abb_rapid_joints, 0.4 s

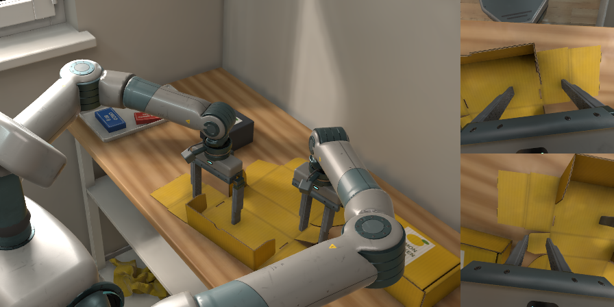R joints 98 27 -100 81 -81 84 -126, 694 -149 41, 0 3 -100, 1 100 3, 47. L joints 95 27 -97 96 -86 84 -111, 619 100 15, 0 0 -100, 1 100 0, 128. Torso joints 537. Base. Camera -234 -704 1034, 60 54 -59, 68 -73 3
T_ROB_R: MoveAbsJ [98.2,26.7,-99.9,80.5,-81.0,83.9,-126.4], vmax, fine, tool0;
T_ROB_R: g_MoveTo 47.2;
T_ROB_L: MoveAbsJ [95.1,26.5,-97.3,95.9,-86.1,84.4,-111.5], vmax, fine, tool0;
T_ROB_L: g_MoveTo 127.7;
Set_torso [537.1];
Set_base [0.0,0.0,0.0];

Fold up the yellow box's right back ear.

T_ROB_R: MoveAbsJ [94.4,32.6,-96.6,82.1,-79.0,78.0,-130.9], vmax, fine, tool0;
T_ROB_R: g_MoveTo 43.6;
T_ROB_L: MoveAbsJ [94.1,26.5,-98.0,96.1,-87.1,83.5,-111.2], vmax, fine, tool0;
T_ROB_L: g_MoveTo 128.0;
Set_torso [535.6];
